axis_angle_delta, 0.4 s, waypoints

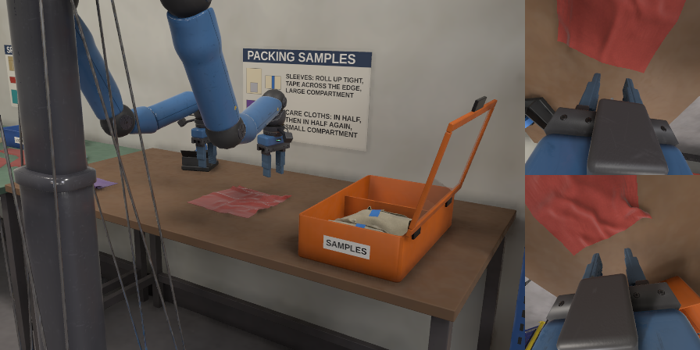R 574 -126 123, 6 3 -100, 95 -31 5, 43. L 551 123 123, 5 0 -100, -100 0 -5, 43. Base. Camera -800 -984 560, 81 53 -27, 55 -84 0

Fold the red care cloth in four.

right position: -3.2 -0.1 0.1; rotation: -0.16 0.09 0.98 17.6
left position: -0.5 0.1 0.0; rotation: -0.43 0.82 0.39 0.1
base: 0.0 0.0 0.0
